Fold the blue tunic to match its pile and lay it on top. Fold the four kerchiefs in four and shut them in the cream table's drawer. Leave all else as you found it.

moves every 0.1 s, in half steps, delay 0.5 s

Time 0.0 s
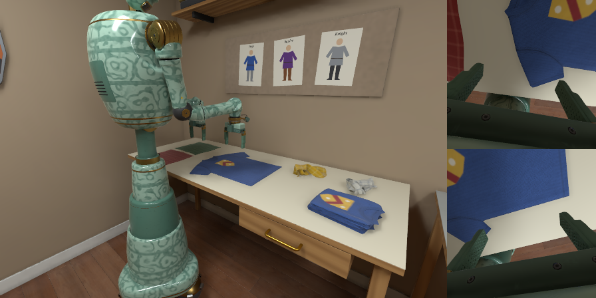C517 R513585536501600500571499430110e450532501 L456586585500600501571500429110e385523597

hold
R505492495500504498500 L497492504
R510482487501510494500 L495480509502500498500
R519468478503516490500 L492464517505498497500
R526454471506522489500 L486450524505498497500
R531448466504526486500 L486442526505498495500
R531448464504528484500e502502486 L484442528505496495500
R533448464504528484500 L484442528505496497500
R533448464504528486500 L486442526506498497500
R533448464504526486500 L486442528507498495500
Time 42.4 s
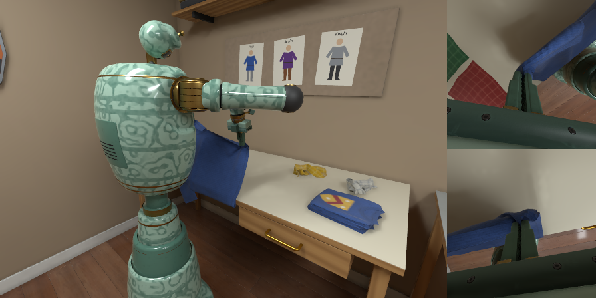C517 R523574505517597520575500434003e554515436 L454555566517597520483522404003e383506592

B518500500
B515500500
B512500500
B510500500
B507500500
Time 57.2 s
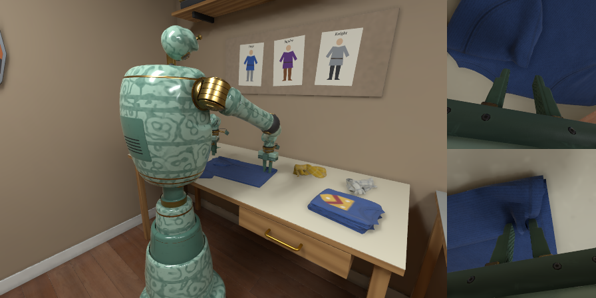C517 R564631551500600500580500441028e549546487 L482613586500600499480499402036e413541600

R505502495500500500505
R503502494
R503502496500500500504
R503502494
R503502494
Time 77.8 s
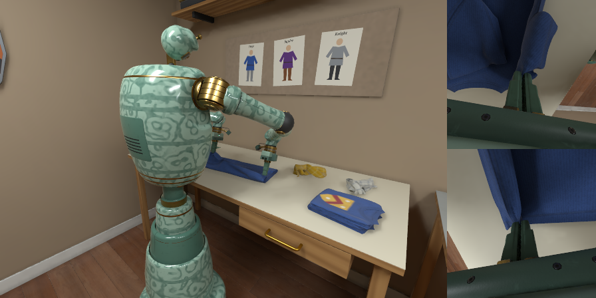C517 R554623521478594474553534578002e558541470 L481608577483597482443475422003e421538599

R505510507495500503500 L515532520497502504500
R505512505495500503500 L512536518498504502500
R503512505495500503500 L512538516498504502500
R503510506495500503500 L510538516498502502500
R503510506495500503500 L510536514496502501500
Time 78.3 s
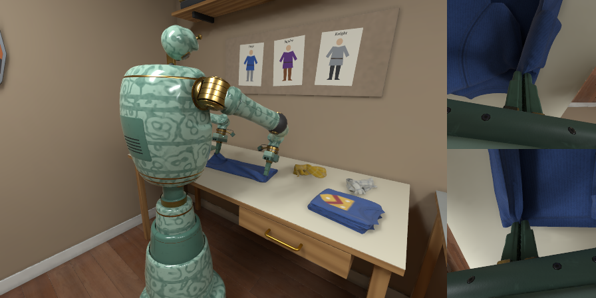C517 R556625525472591468550542576002e554544479 L487613586480595477442469424003e428540595

R503510505495498503500 L509528511498502502500
R502506502 L505522507500502502500
R500502500498500500500 L501512504
hold
L500498500
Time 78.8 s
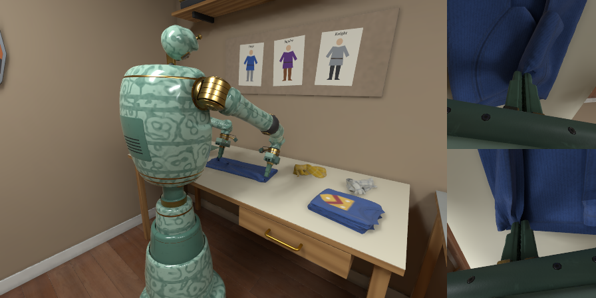C517 R557628527468588464549548573002e545547490 L491624592476593473442464427003e441546584

hold
hold
hold
hold
R498498498
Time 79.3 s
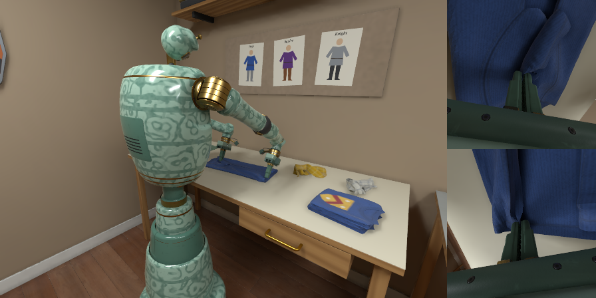C517 R558630527467586462548550572002e541548495 L492628593475593473441463428003e446547579

hold
hold
hold
hold
R505498509507500495500 L500500500502500498500
R512498518513500492500 L500500500505500495500
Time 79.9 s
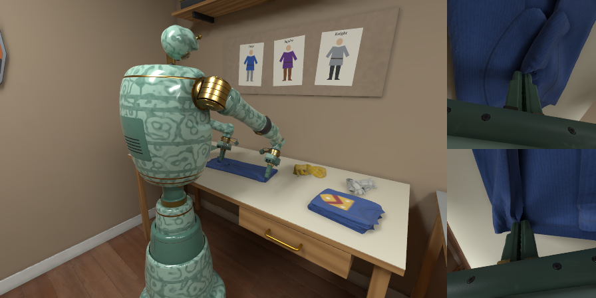C517 R558630527467586462548550572002e541548494 L492628593475593473441463428003e446547579

R513496520514500490500 L500500500505500493500
R511496520514500490500 L498500500503498494500
R507498511509500493500 L498500500503498496500
hold
L500498498
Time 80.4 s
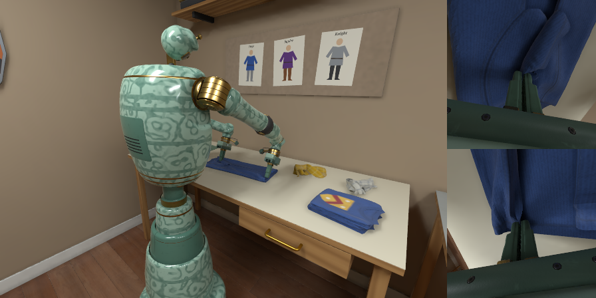C517 R559630529470589466549545575002e544547491 L492628593477594475440466427003e444547581

hold
R500500500500500500510 L500498500500500500510
R500500502500500498505 L500500502500500500505
R502500502502500498500 L502500502502502498500
R504500503502500498497 L504500503502502498506
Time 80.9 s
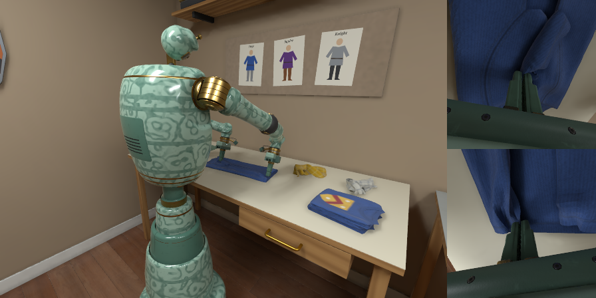C517 R561629532475593472551537577002e547546488 L492628593480595476440469426003e440548584

R503500505503500496511 L503500505502500498511
R501500504 L503500505502500498500
R503500505502500498500 L501500504502500498500
R502500502502500498500 L502500502502500498500
hold
hold
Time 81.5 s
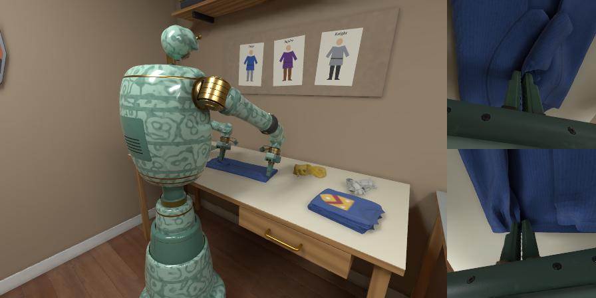C517 R561630532476593473552536578016e547546488 L493628594480595478439470426016e441547584

R501498504502500498500 L503498506502500498500
R505498509505500495500 L508500513507500495500
R510500514509500493500 L513500520511500491500
R514500518511500491503 L518500527514500488500
R513500520512500490500 L520498529514500488500
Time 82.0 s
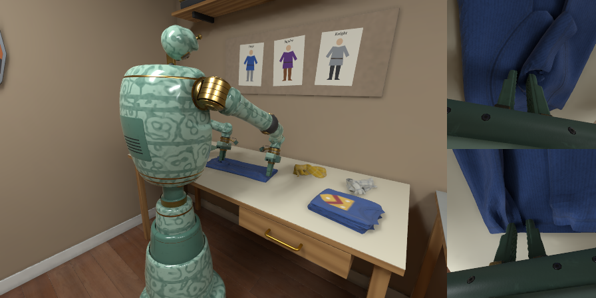C517 R562630533478594474552534578016e547546488 L493629595482596479439472426016e440547584

R513498520512500490500 L520498529514500488503
R512494518511500491500 L516494527514500488500
R510488516511502491500e516484488 L515488524512500490500
R507480511509502491500 L512480518511500491500
R505474507509500491503 L509474511509500491503
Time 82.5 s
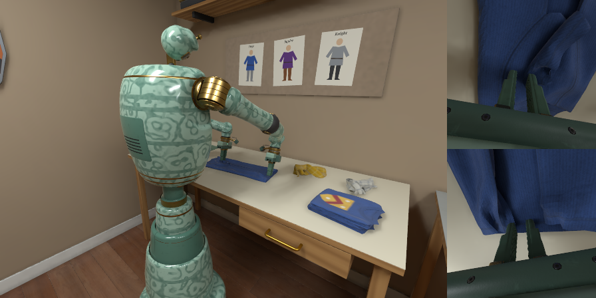C517 R564630536482596480554527580019e548545487 L496629599487598486438481424016e440547585

R504472499507500493500 L497472504505500495500
R501470490505500497505 L488472498
R500470488505500497500 L483472494
R500470488505500497500 L483472494500500500503
R498472486502500498500 L485474494e479480521
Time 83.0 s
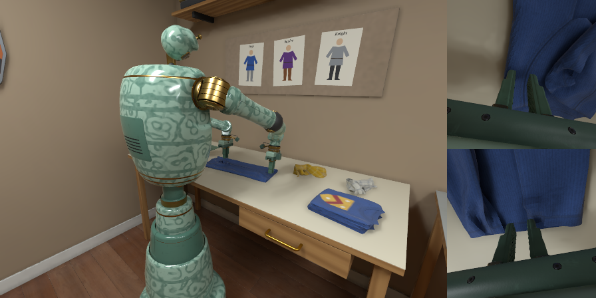C517 R567627541492599491556513582019e553541482 L501626606498600499436498423022e436544589

R498472486502500498504 L485474494
R500472488505500497500 L485472494
R500470488 L483472494500500500504
R500470488502500498500 L483474494
R500472488503500496500 L484474496
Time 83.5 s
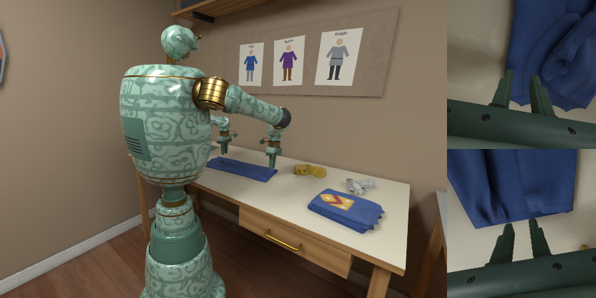C517 R567620539496600495557506582024e558537476 L498619606500600500436500423025e430542593

R499478490503500496500 L488478496
R499484492502500498503 L491484495
R501490496
hold
hold
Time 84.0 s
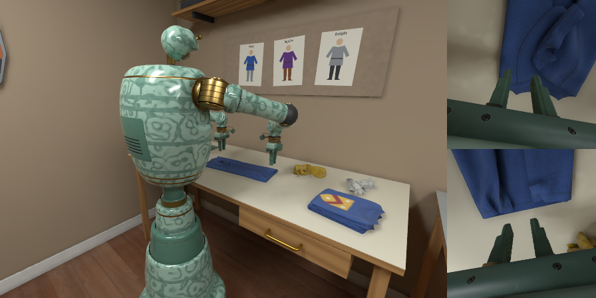C517 R567612536498600498557502582028e562533469 L494612604500600501436501423029e424537598

L500498500
hold
hold
hold
L499502494500492500500
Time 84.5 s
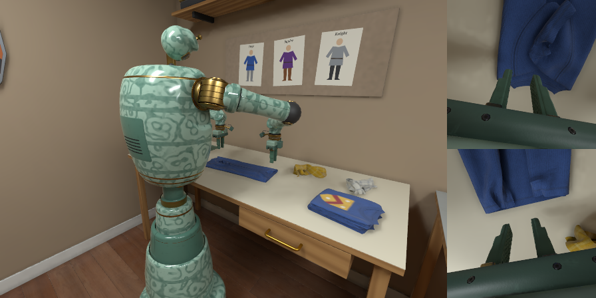C517 R567608534500600500557500582031e563531465 L492608604500600501437500423029e422535600

L496506487498486500500
L494510483498478500500
L493512479500472500500
L491512477500470500500
L491512477500468500500
L493514477500468500500
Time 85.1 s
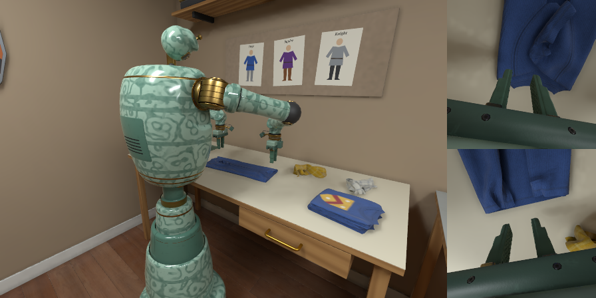C517 R568608534500600500557500582031e563531465 L492608603500600501438500421029e422535600

L493514477500468500500
L493512477500468500500
L491512477498470500500
L491512477498470500500
L493512477500470502500
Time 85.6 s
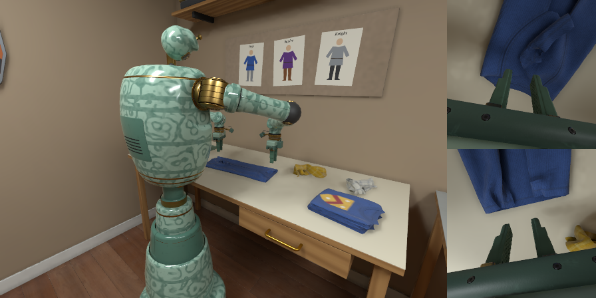C517 R567608534500600500557500582031e563531465 L490612597500600500464500407029e420537600

L493512477500470502500
L493514477500468500500
L491514477500468500500
L491512477500470500500
L493512477500470500500
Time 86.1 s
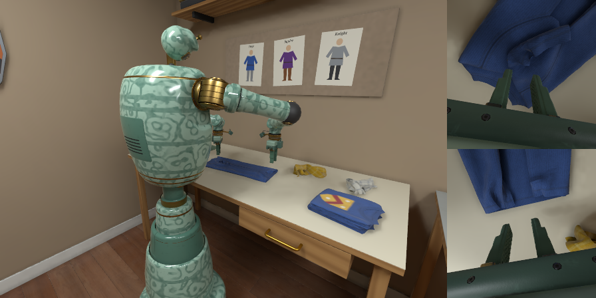C517 R567608534500600500557500582031e563531465 L488615591501600500490500401029e419538599

L493514477500470500500
L495522479500474500500
L496532483498480500500
L499540490498488500500
L502540498
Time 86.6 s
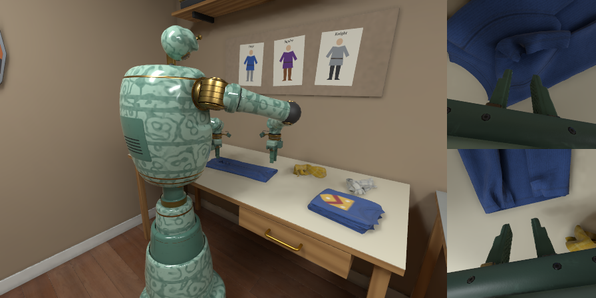C517 R567608534500600500557500582031e563531465 L486619585500600500520500402029e419540599

L502524500
hold
L500498500502500498497
hold
L500500500500500500500
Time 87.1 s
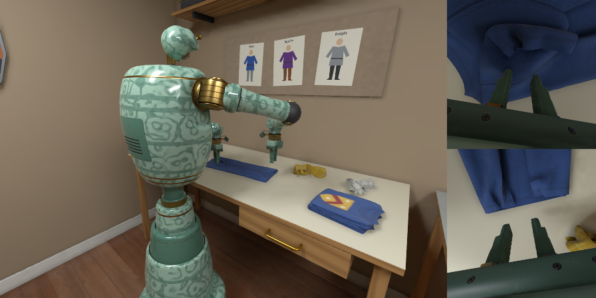C517 R567608534500600500557500582031e563531465 L485627580500600499540499408029e420545596

hold
hold
L498498498
hold
L500498500500500500503
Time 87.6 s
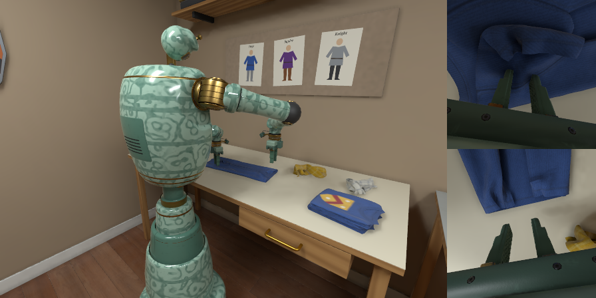C517 R567608534500600500557500582031e563531465 L486630581500600500540500409026e421546595

L504500503
L509500505
L517500508500500500497
L524500514
L528500518
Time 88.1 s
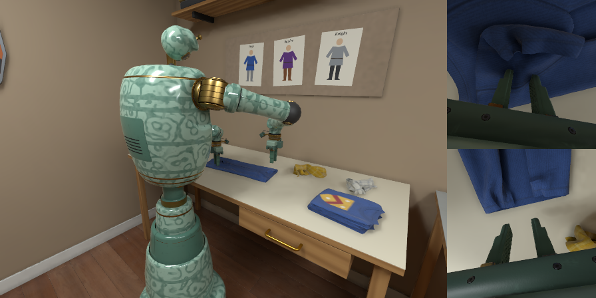C517 R567608534500600500557500582031e563531465 L486630580500600500540500409026e421546595

L530500516
L532500519502500498500
L532500519507500495500
L532500519509500493503
L532500519509500493500
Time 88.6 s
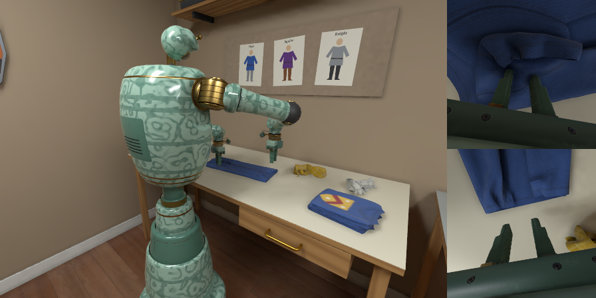C517 R567608534500600500557500582031e563531465 L490630583500600500540500409026e425547594

L534500519507500493497
L532500519507500493500
L532500519509500493500
L532500519509500491500
L530496516507500493500
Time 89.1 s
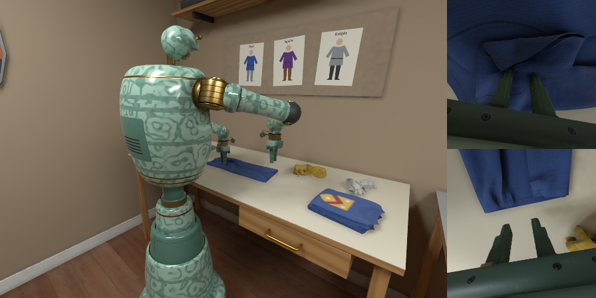C517 R567608534500600500557500582031e563531465 L498630588503600503540502409029e430547591

L526488516505500495500
L521478511505500497503e514484500
L513472508
L508468499500498500500
L501466490496498501500
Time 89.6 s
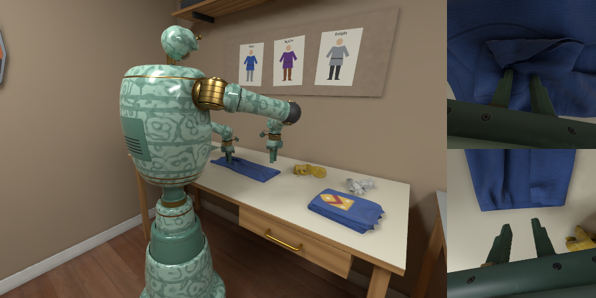C517 R567608534500600500557500582031e563531465 L508631593510599511541506409026e436548587

L500466486496496501500
L500468484498496502500
L501468482497496504503
L501466482495496503500
L503466482495496503500
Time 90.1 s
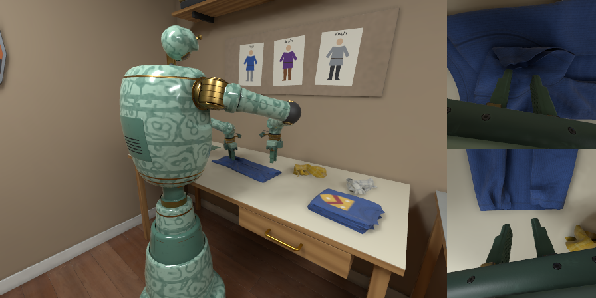C517 R568608534500600500557500582031e563531465 L512624595511599513542507409029e438543588

L501468482496496501500
L501468480496496501500
L501468482495496503500
L500472484497496504503
L500478488498498502500
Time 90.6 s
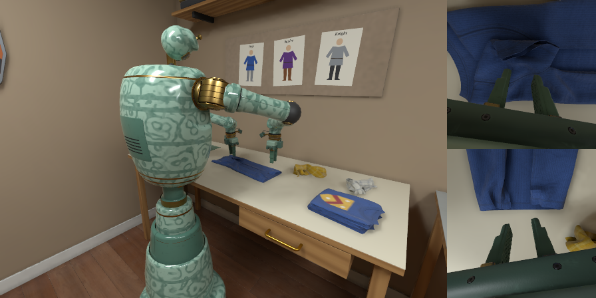C517 R568608534500600500557500582031e563531465 L512616591509599510544505411032e438540590

L499486492
L501492496
hold
hold
hold
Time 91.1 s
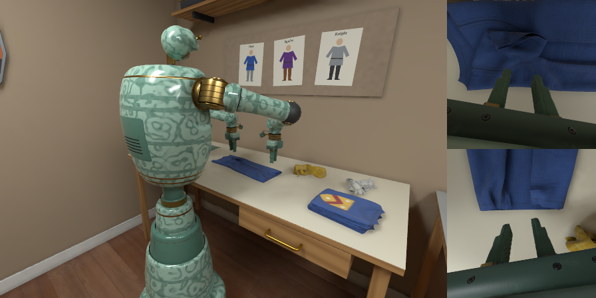C517 R568608534500600500557500582031e563531465 L513607586506600507548503412035e439535591

hold
R498504500500502500500 L490506511500496500496
R498510502500504500500 L483512522498494502491
R495516503500508500500 L473520535496492501500
R494522503500510500500 L465526546496490501495
R494524501500510500500 L463528549497488504500
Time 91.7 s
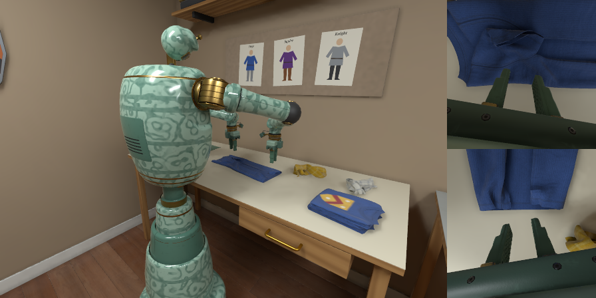C517 R568608534500600500557500582031e563531465 L513606585506600507548503412035e440535591

R496522501500512500500 L463526549497488504495
R496522501500512500500 L463528549495488503500
R494524503500510500500 L463528547495488503495
R494524503502510500500 L463528547498488502500
R496524501502510500500 L465530546498490502500e485506504
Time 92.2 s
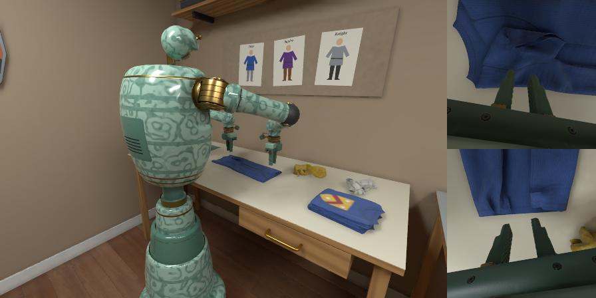C517 R566613535500600500563500578031e562534467 L506611595503600504555501417021e434537594

R498534502500508500500 L473540537498490502500
R498544502 L483548524500492500500
R498540500500502500500 L490548511500494500500
R498530500 L495534505500496500503
R498516500 L498516500
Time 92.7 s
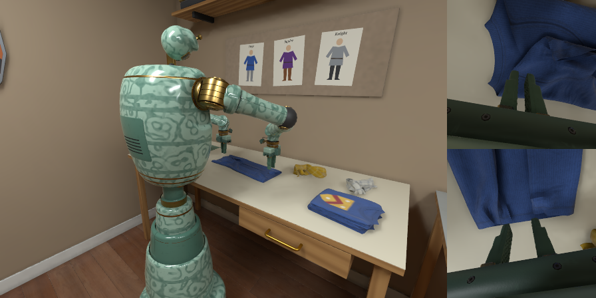C517 R565620535500600500571500571031e560537469 L496620609500600500564500423011e428540595

L498504500502500500496
hold
hold
hold
L500498500
